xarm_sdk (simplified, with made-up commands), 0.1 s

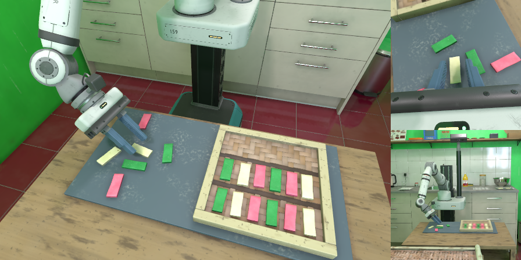R 665 59 823, 9 71 -70, 99 -15 -2, 33. Camera 955 308 1242, -64 -23 -73, -31 95 -2
arm.set_servo_cartesian([665.3, 58.9, 822.6, -178.3, -45.4, 80.0])
arm.set_gripper_position(257)

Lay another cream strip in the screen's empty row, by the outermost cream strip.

arm.set_servo_cartesian([664.8, 63.9, 808.3, -178.4, -45.4, 79.8])
